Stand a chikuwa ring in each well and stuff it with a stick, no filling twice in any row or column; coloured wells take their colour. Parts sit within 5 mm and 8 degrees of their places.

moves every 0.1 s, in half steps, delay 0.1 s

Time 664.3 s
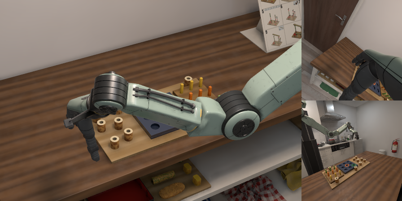C539 R459726487500600500450500586115t519487648i527625649m505626650r484626645e555701486

hold
Rm500498500
Ri497500500m500477498r500488501
Ri495500500m501448482r500451492
Ri493500499m502436455r502430465
Rm502455450r503442438
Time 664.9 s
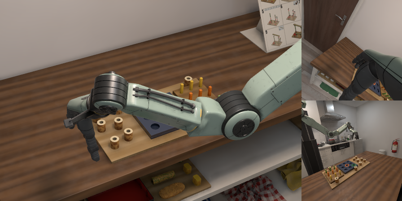C539 R459726487500600500450500586105t519487648i524625649m505598646r484606646e555701486

Rm502481465r503474446
Rm501496487r501495471
Rm500498492
Ri500501500m500500494
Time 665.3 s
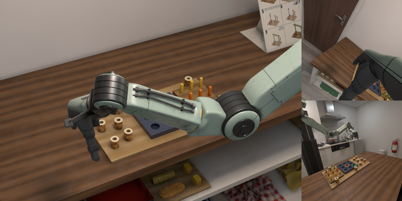C539 R459726487500600500450500586081t520487647i520621650m508553595r486549582e555701486

R504506512500496500500t500503501i500497500m500500496r500500499
R509518529500490500500t500507501i500493500
R514532552500484500500t500510501i500491500
R520542571500480500500t500511500i500491500
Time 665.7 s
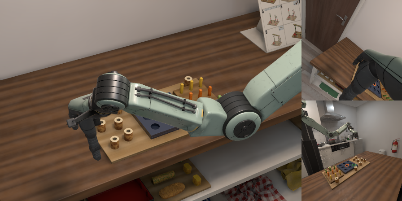C539 R460728490500600500447500585075t520490648i520617650m508553590r487548580e556704488

R523550581500478500500t500510500i500490500
R524552583498478501500t500510500i500490500
R524550583498478501500t500510500i500489500
R524552583500478500500t500511500i500490500
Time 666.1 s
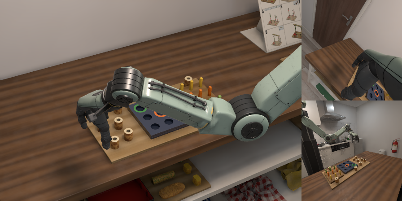C539 R465738507500600500433500574055t520504649i520604650m508553590r487548580e566715499

R524552583501478502500t500511500i500489500
R524550583501478502500t500510500i500495500
R525552582500478500500t500510500i500495500
R523554581500478500500t500501500i500496500
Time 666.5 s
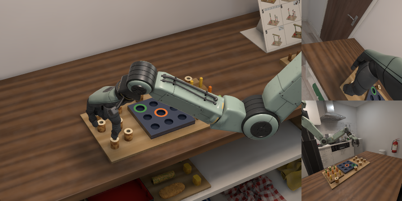C539 R470750526500600500421500562036t520517649i520592650m508553590r487548580e577722509

R522560575501480502500t500511498i501484497m500500497r500500497
R519566565501480502500t500501500i500498500m500500499r501500500
R514568547500478500500i499501500m500500501r500500501
R508562528500478500500t500499501i499506501
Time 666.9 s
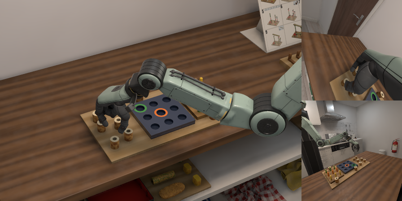C539 R474764542500600500412500547022t520526648i521581649m508552588r487548578e585726516

R505550513501484502500
R502532504501492502500
R501516502
R500506500
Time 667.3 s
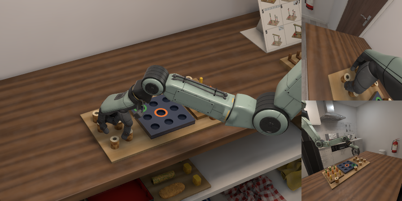C539 R475775546500600500407500536026t520525649i520587650m508552590r487548580e588727518

R502502499500500500500
hold
hold
R500500500t500502500
R500510500t500506500i500497500
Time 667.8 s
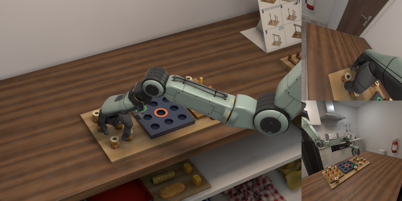C539 R476775546500600500407500536026t520525649i520587650m508552590r487548580e588727518

R500520500t500507500i500496500
R500526500i500496500
R500524500t499505500i500496500
R500516500t499505500i500496500
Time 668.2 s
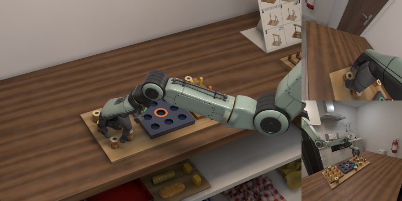C539 R475779546500600500407500536018t520531649i520584650m508552590r487548580e588727518

R500508500i500496500
Rt500505500i500496500
R501498502t500502499i500499500
R501478502t501505498i501495499m500500497r500500497
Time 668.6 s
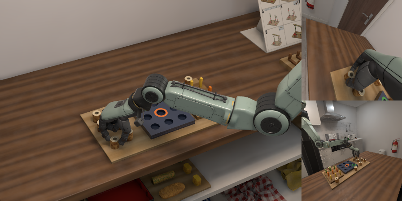C539 R475782546500600500407500536012t519535649i520581650m508552590r487548580e588727518

R506456503m500499496r500500496
R528442519t501506499i501494499
R555442534t500505499m500500496r500500496
R575464548m500500496
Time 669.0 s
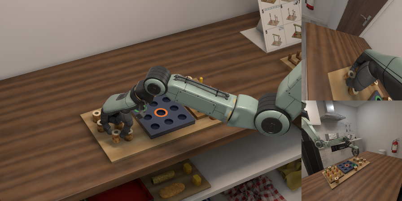C539 R478773548500600500407500536011t520536648i521580650m508552586r487548576e590728518

R588488555m500500496r500501497
R589500557
R585506554m500501498r500501498
R571518544
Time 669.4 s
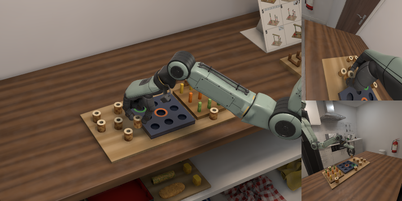C539 R496768560499600500407499536010t519536648i521580650m508552582r487549573e603732519

R552528534
R529528521
R511526508
R503514501
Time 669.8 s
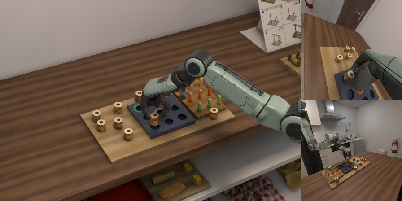C539 R508774567500600500407500536011t519536648i521580650m508553581r487550571e610734518

hold
R500500500
hold
hold
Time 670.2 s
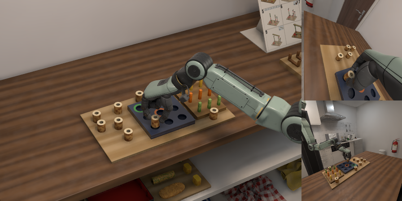C539 R509776567500600500407500536011t519536648i521580650m508553581r487550571e611734518

R499502498
R499506498
R500510500
R500512500
R500512500
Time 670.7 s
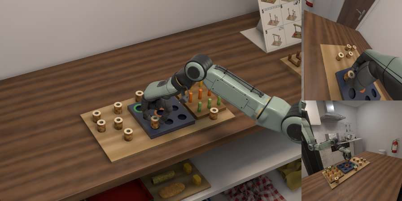C539 R508777567500600500407500536011t519536648i521580650m508553581r487550571e611734518

R502510499
R502506499
hold
hold
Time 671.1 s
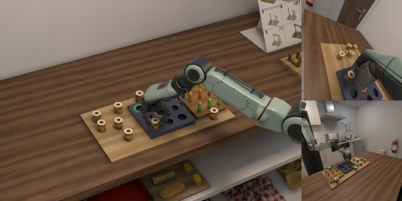C539 R508779567500600500407500536011t519536648i521580650m508553581r487550571e611734517

Rt501503499i500496499
R500502500t500501500i500499500
Rt500499500i500501500
R500502500
Rt500499500i500501500
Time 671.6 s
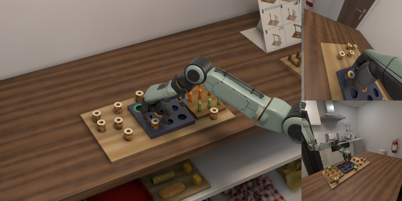C539 R508779567500600500407500536012t519535649i520581650m508553581r487550571e612734517

R500496500t500499500i500501500
R498480501t500497500i500503500
R492466498t500492500i499506500m500500502r500499502
R466468484t500492500m500501504r500499505
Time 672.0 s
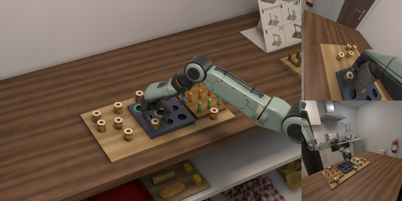C539 R508776567500600500407500536016t519533649i520584650m508553581r487550571e611734517

R439476471t500494500m500500507r500499506
R425488465t500497500m500500503r500500505
R428498466m500500503r500500503
R439504471m500500502r500500502
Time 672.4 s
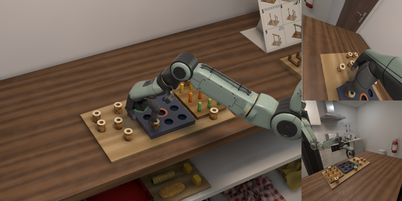C539 R495772561500600500407500536026t519525649i520588650m508553586r487549578e603732519

R454508477
R473512487m500500502
R488512495
R496510497
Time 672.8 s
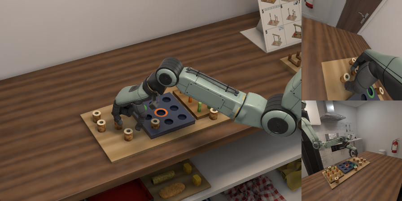C539 R486775557501600500407501536026t519525649i520588650m508553589r487548579e595730520

hold
hold
hold
R500510500t500503500i500495500
R500522500t500505500i500493500
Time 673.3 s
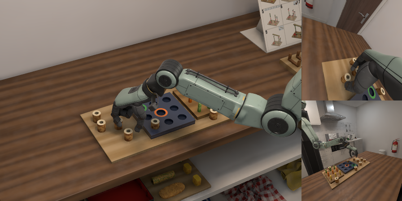C539 R486775556500600500407500536026t519525649i520588650m508553589r487548579e595730520

R502526499i500493500
R502524499t500504500i501493500
R500516500t500504500i501493500
R501510502t500504500i501493500
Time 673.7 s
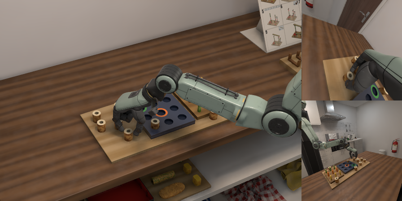C539 R486781556500600500407500536017t519530649i520580651m508553589r487548579e596730520

Rt500504500i501493500
R500500500t500502500i500496499
R503478501t501505499i501494498m500500497r500500497
R509452504i501495498m500500496r500500496
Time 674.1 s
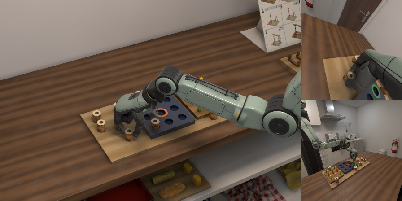C539 R486782557500600500407500536013t519531649i521575651m508553589r487548579e596730520

R529434516t501509498i501493498
R553432528m500500496r500500497
R577454538t500507499m500500496r500500497
R592482546
